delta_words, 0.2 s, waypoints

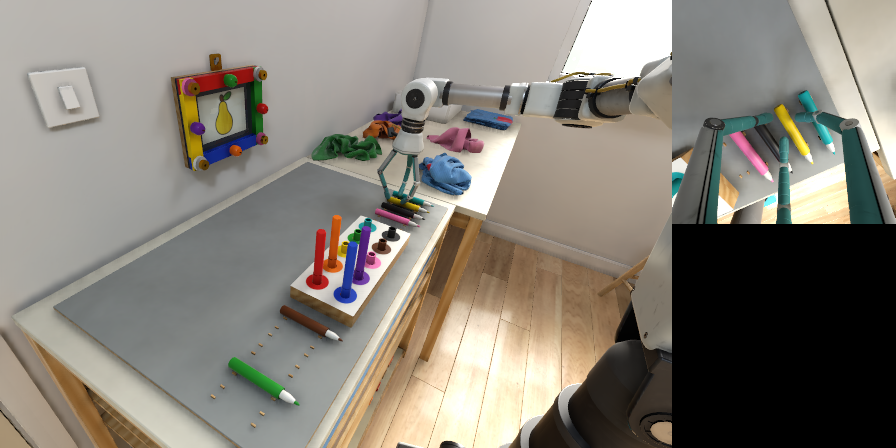R 229 490 907, 0 100 0, 100 0 1, 39, tips 0 -26 200, 23 13 199, -22 13 200. Base. Camera 529, 5 56 83, 100 -9 0

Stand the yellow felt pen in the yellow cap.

R left 1 down 17 close 14t500506500i493496500m505497500 B500500500
